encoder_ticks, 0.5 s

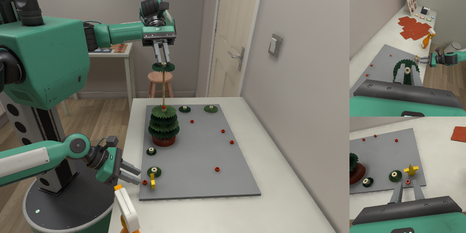R joints 63 68 -82 126 -146 44 52, 573 -246 50, 69 32 -65, 42 -91 0, 28. L joints 94 36 -68 114 -98 65 27, 572 2 345, 44 -62 -65, -82 -57 0, 17. Torso joints 545. Base. Camera 829 -668 591, -25 80 -55, 95 32 2
2760,2826,1117,3485,387,2547,2642,28,3117,2458,1272,3345,930,2792,2352,17,545,0,0,2048

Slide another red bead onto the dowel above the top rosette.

2757,2783,1098,3436,358,2531,2655,22,3013,2483,1225,3396,811,2722,2372,16,545,0,0,2048
